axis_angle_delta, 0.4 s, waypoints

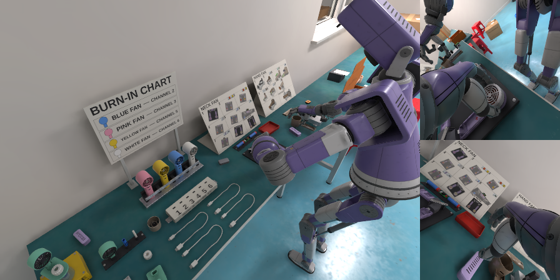R 397 -184 114, 39 1 -92, 91 15 38, 64, tips 15 7 125, 24 87 125, 6 86 126, -10 40 66. L 313 136 41, 0 0 -100, 27 96 0, 50, tips 16 -14 124, 24 -79 125, 6 -79 125, -10 -42 56. Base. Camera -23 918 899, 56 -51 -65, -70 -71 -5

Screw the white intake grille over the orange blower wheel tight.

right position: 0.0 0.0 0.0; gripper: 6.4; thumb: -0.1 0.0 0.0; index: 0.1 0.1 0.0; middle: 0.0 0.1 0.0; ring: 0.0 0.0 -0.1
left rotation: 0.00 0.00 -1.00 47.3; gripper: 3.5; thumb: 0.1 -2.4 -0.4; index: -0.1 1.2 -0.2; middle: 0.0 1.3 -0.3; ring: 0.0 0.0 0.0
base: 0.1 0.0 0.0
